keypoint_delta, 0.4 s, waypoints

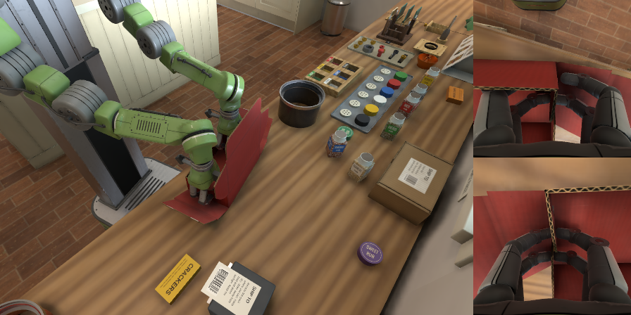R -92 702 435, 0 100 -1, 47 1 88, 0, tips 18 -3 141, 18 11 138, -18 7 130, -18 -7 130. L -24 714 649, 0 100 0, 46 0 89, 21, tips 18 19 131, 18 -19 131, -18 -8 130, -18 7 129. Base. Camera 727, 0 77 64, 100 0 0

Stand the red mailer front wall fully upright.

R499504500500501500500501500t501507495i500493502m500490495r500511495 L500500500502499503497499496t500500500i500500500m500501500r500499500 B500500500
